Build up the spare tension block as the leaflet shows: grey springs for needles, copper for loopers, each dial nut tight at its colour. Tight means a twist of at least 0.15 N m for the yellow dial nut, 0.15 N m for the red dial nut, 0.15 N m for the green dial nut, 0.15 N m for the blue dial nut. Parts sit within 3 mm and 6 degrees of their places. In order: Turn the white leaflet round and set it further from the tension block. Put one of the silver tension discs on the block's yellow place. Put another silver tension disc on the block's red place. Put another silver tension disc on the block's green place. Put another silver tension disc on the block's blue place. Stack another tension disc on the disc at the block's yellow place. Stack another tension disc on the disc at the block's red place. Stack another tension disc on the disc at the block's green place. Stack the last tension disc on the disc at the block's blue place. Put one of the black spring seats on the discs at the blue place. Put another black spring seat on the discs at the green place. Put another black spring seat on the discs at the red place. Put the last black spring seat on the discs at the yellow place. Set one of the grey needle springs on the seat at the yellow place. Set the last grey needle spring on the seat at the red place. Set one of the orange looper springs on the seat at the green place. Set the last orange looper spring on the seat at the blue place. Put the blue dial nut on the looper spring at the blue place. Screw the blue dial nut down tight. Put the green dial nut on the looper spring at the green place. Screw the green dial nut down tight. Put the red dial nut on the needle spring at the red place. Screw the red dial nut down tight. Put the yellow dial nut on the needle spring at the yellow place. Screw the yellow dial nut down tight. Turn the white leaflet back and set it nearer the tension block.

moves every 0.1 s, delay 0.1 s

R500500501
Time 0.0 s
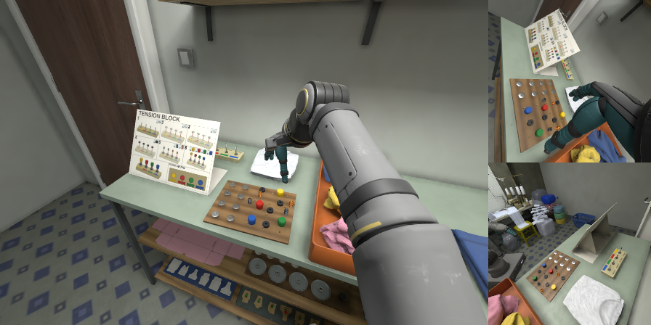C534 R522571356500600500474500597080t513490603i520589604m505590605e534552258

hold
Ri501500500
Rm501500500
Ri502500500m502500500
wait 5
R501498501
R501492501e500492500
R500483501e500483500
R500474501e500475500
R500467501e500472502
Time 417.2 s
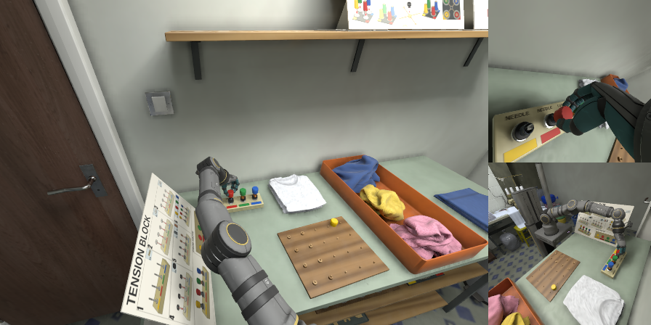C534 R488647417500600500568500573021t512523604i520556605m505556605e492598320

hold
hold
R501499500500499500500t501508498i499496499m500496499
R501499500500495500500t500499500i500499500m500499500
R501499500500479500500i500501500m500501500
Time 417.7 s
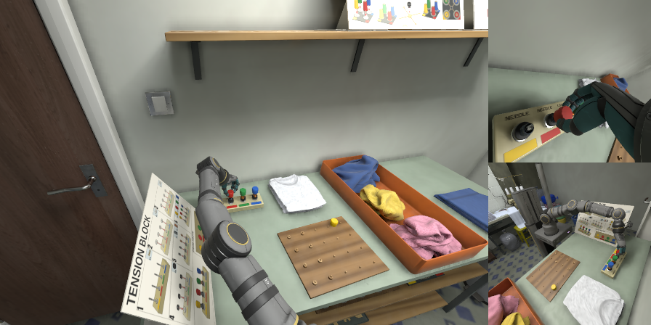C534 R488647417500600500568500573021t513522604i520556605m506557606e492598320

R501499500500460500500t500499500i500502500m500502500
R501500499500446500500t500499500i500503500m500503500
R501501499500440500500t500499500
R501501499500438500500t500499500i500501500
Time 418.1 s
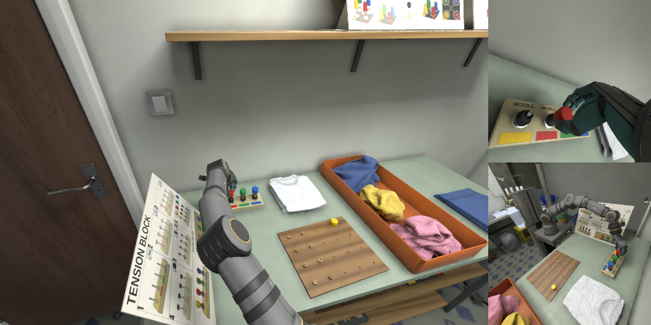C534 R488647417500600499540501592026t513520604i520558605m506559606e492589315

R500499500501437500500e556471515
R500496500501437501500
R500495501502437501500
R501495502501437502500
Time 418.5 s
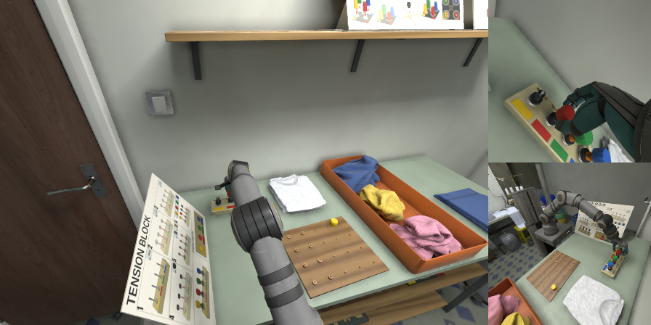C534 R488648416501600498463502593028t513519604i520559605m506560606e508578319

R502496502501440502500
R503497501500456502500i500501500
hold
hold
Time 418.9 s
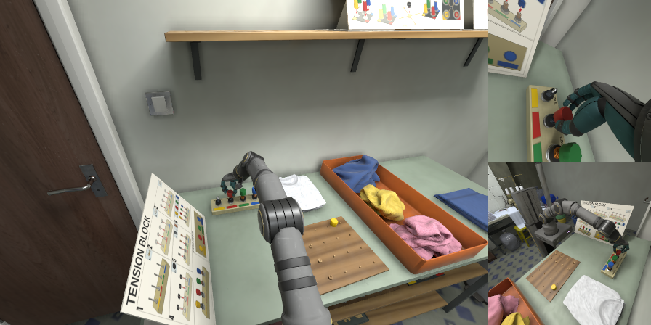C534 R488647417501600500416501555028t513519605i520560605m506560606e521586328

hold
hold
hold
R500499500500499500500t500505500i500495500m500494499
R500499500500498500500
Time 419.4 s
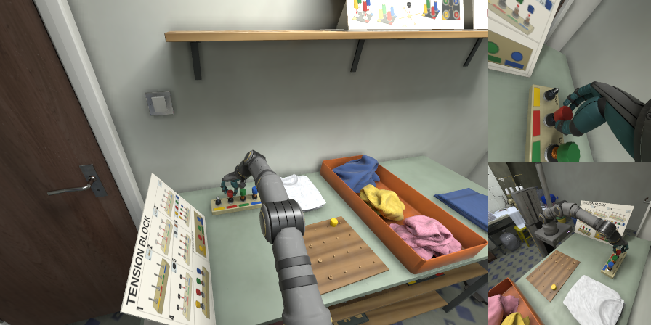C534 R488647417500600500414500551029t513519604i520560605m506560606e523589329

R500500500500497500500t500505500i500495500m500494500
R501500500500497500500t500501500i500499500m500499500
R501500500500497500500t500507498i499498499m500497498
R501500500500501500500t501513496i499495498m500494497
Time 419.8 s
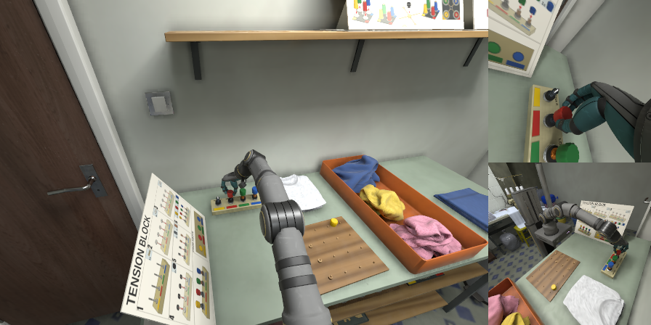C534 R488647417500600500413500549023t513521605i520556606m506557606e523590330

R500500500500519500500t501517495i499492498m499491497
R500499500500541500500
R500499500500556500500t500513497i499494499m500493498
R501500500500562500500t501515495m500493497
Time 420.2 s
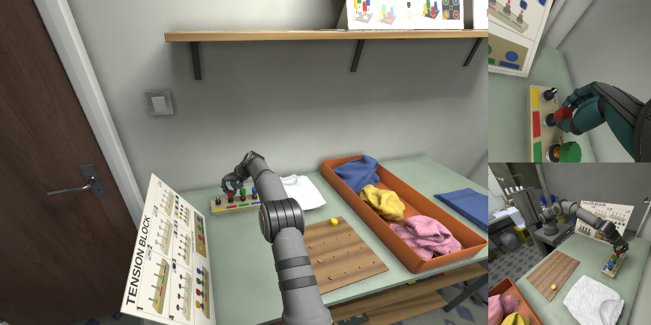C534 R488647417501600499422501562020t513522604i520555605m505556605e521585327

R501500500501563500500t501516495i499493498m500492497e444488469
R501500500501563500500
R501499500501564500500t502515496
R501499501501564499500
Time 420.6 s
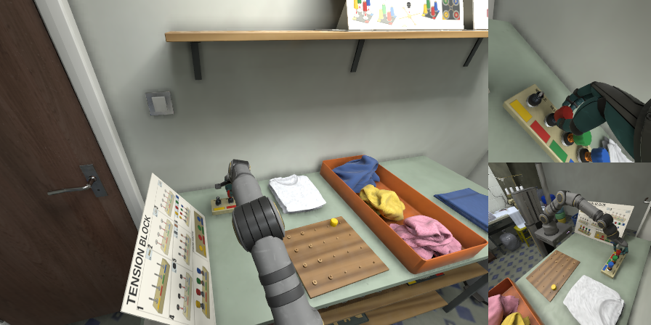C534 R488647417500600498480502598020t512523604i521556605m505557605e506578318

R501498501501565499500
R500498501501563498500
R500499500502547498500
hold
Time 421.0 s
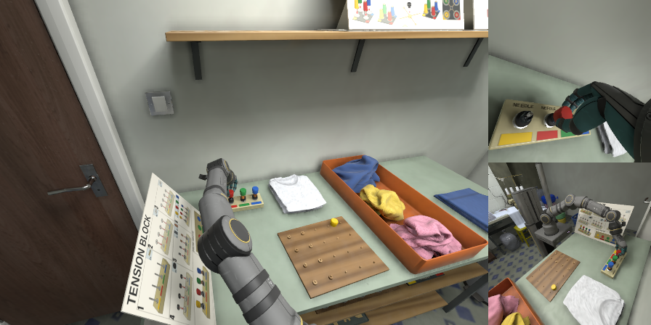C534 R488647417498600498542502591020t514522604i521555605m505556605e492592317

hold
Rt501514496i499495499m500494498
R501499499t501512497i499496499m500495498
hold
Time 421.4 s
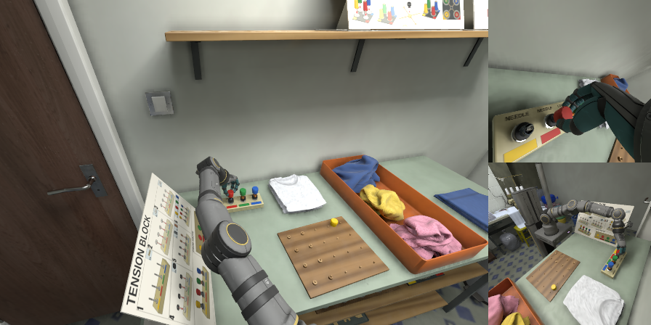C534 R488647417500600500568500573021t513522604i521555605m505556605e492598320

Rt501511497
hold
Rt501506499i499498499m500497499
R501499499500499500500t500499500i500499500m500499500
R501499500500488500500i500501500m500501500
R501499500500470500500t500498500i500501500m500502500
R501500500500453500500t500498500i500502500m500502500
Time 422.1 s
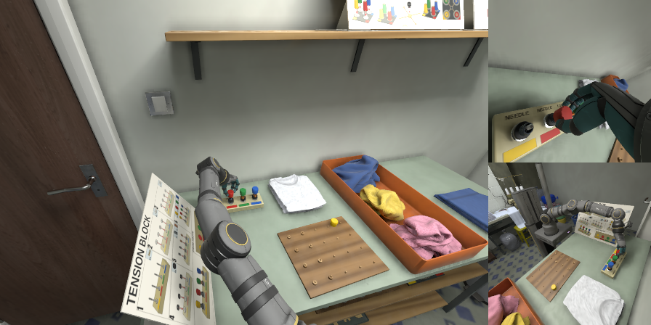C534 R488647417500600500566500575023t513521605i521557605m505557606e492597319

R501500499500443500500t500498500i500503500m500503500
R501501499500439500500m500502500
R500500499500438500500
R500498500501438500500
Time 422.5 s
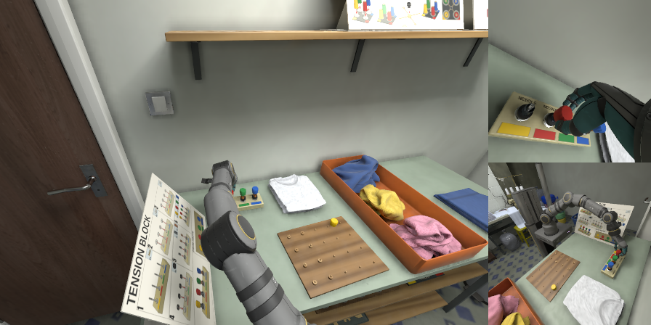C534 R488647417500600499515501599028t513519605i521559605m505560606e496583315

R500496501501438501500i499500500e558494524
R500495501501438502500
R501496502501437502500
R502497501501448502500
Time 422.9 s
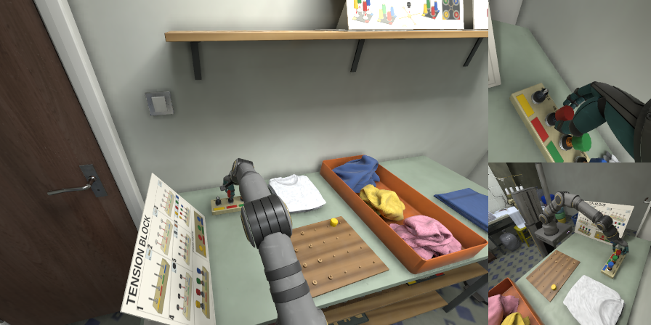C534 R487647417502600499448502585029t513518605i520560605m505561606e514579322

R503497501500466502500
R503498500
hold
hold
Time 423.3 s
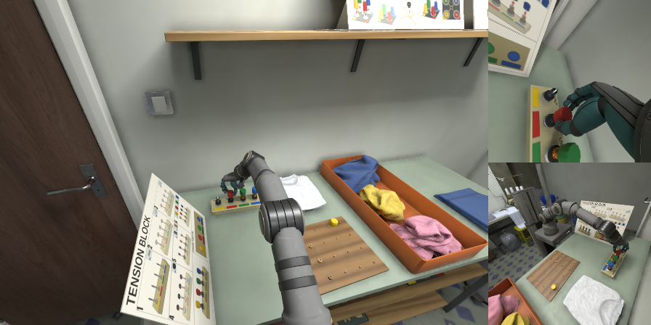C534 R488647417501600500415500553029t513518605i520560605m506561606e522588329

hold
R500500500500499500500t500503500i500497500m500496500
Rt500505500i500495500m500494500
R500500500500498500500t500505500i500495500m500494500
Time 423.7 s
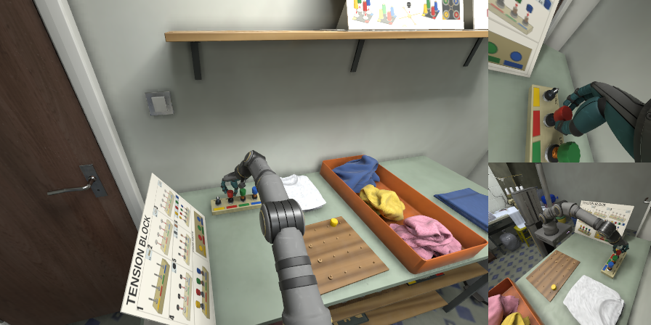C534 R488647417500600500415500552028t513519605i520559605m505560606e522589329

R501499500500497500500t500502500i500495500m500499499
R501499500500497500500t500506498i500498499m500496498
R501500500500500500500t501512496i499495498m500494497
R500500500500519500500t501517495i499493498m499491497
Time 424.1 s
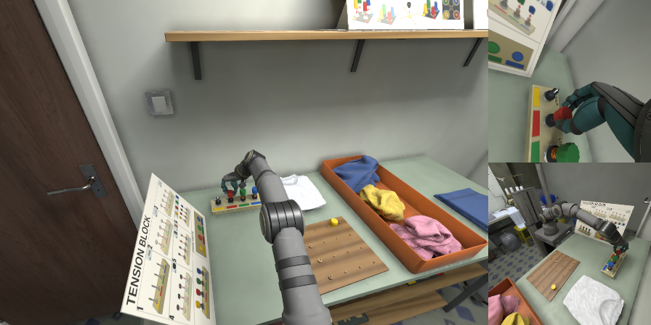C534 R488647417500600500413500549023t513521605i520556606m506557606e523590330

R500499500500540500500
R500499500500556500500i499493498
R501500500500561500500
R501500500501562500500
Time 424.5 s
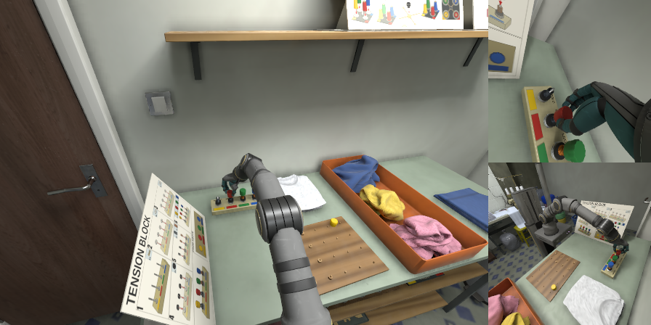C534 R488647417501600499434501575020t513522604i520555605m505556605e518581324

R502500500501562500500
R501499500501562500500e437523478
R501498500501563499500
R500498500501564499500
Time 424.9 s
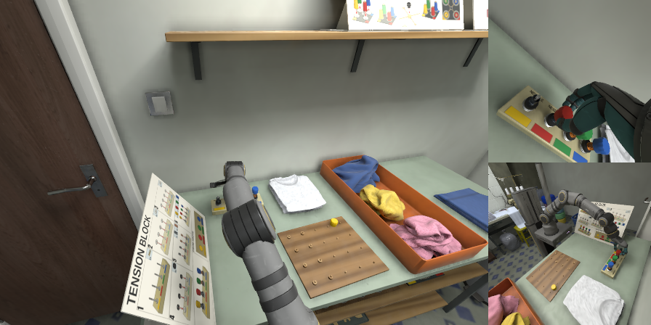C534 R488647417499600498498502600020t514523604i520556605m505556605e502580316

R500498500501562498500
R500499500502546498500
hold
R501499499
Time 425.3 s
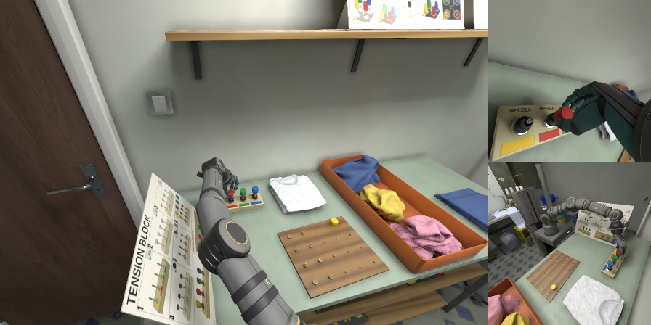C534 R488646417499600499556502583020t514523604i520556605m505556605e492595318

hold
hold
hold
Rt500508498i499496499m500496499
R501499500500495500500t499500500i500499500m500499500
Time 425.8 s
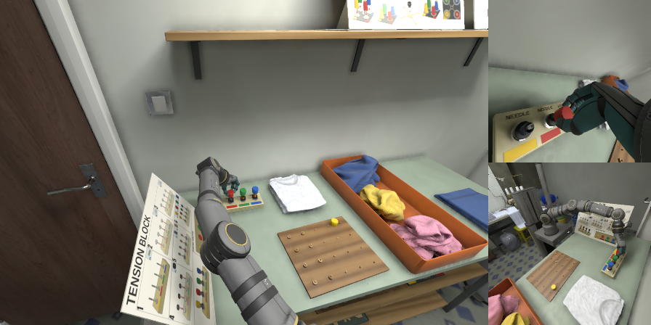C534 R488647417500600500567500574020t513523604i520556605m505556605e492598319

R501499500499479500500t500499500i500501500m500501500
R501499500499461500500t500499500i500502500m500502500
R501500499500448500500t500499500i500503500m500503500
R501501499500441500500t500498500
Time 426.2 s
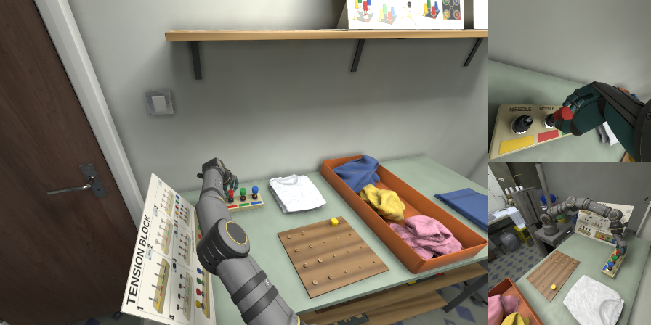C534 R488646417500600499553501585024t514520605i520557605m505557606e491593317

R501501499500439500500i500501500
R500499499501439500500m500501500
R500497500501439501500t499499500
R499495501501439502500t499500500
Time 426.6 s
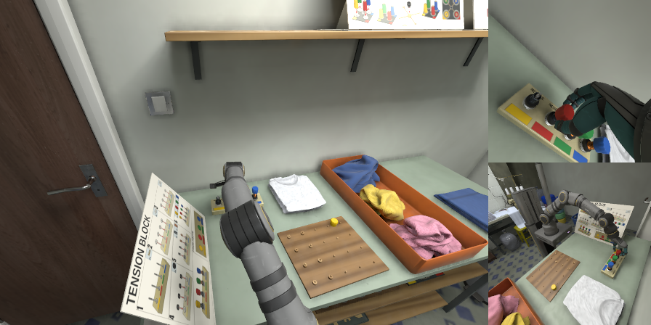C534 R488648417501600498480502598028t514519605i520559605m505560606e503579317

R500495502501438502500e548519530
R501495502501441502500
R502497501501457502500i500501500m501500499
R502498500500476502500
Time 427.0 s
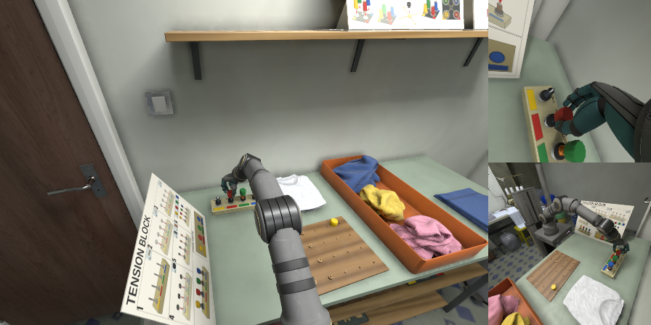C534 R487647417502600500423501564028t513519605i520559605m505560606e519583325

hold
R501499500
hold
hold
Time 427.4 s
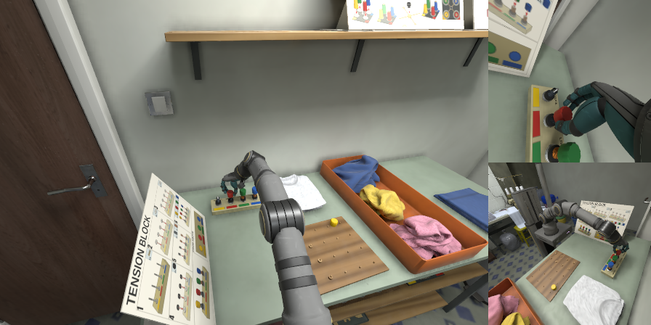C534 R488647417500600500415500553029t513519605i520560605m506560605e522588329

R501499500500499500500t500505500i500495500m500496500
R500499500500498500500
R500500500500497500500t500505500i500495500m500496500
R500500500500497500500t500501500i499499500m499500500
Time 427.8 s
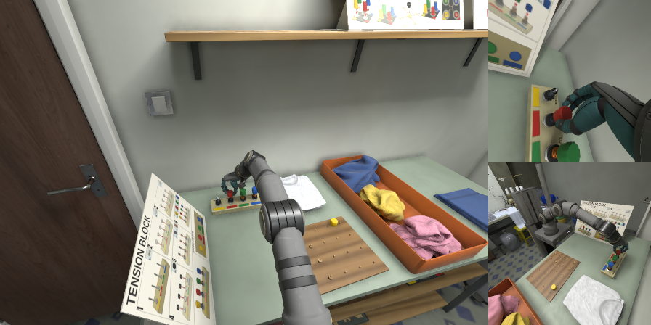C534 R488647417500600500415500552023t513521605i520557606m506558605e522588329

R501500500500497500500t500508498i499497499m500498499
R501500500500501500500t501514496i499494498m500495498
R500500500500519500500t501517495i499492498m500493498
R500500500500540500500m500493498
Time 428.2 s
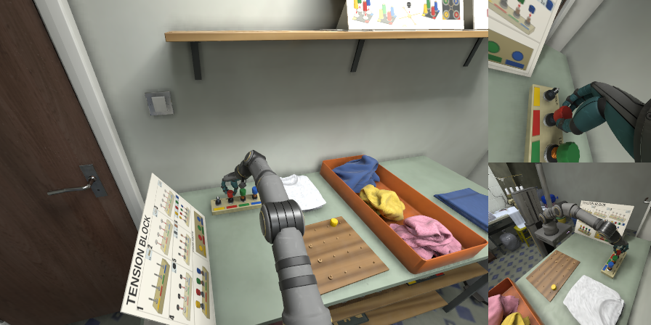C534 R488647417500600500414500551021t513523604i520556605m505557605e523590330

R500500499500555500500t501516495i499492498m500493498
R500500499500561500500
R501500500500562500500
R501500500501561500500
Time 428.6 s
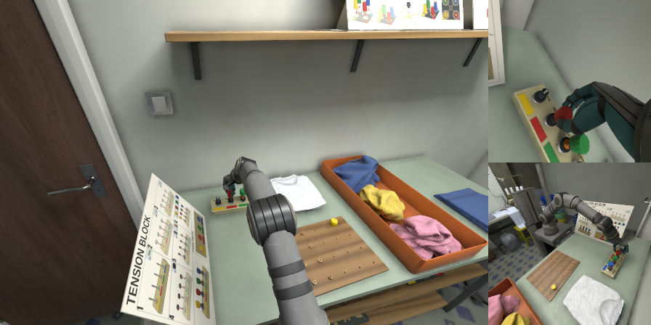C534 R488647417500600499456501590020t511523604i520556605m506557605e515579322

R501500500501561500500
R501499501501562499500
R500498501501564499500
R500498501502562498500
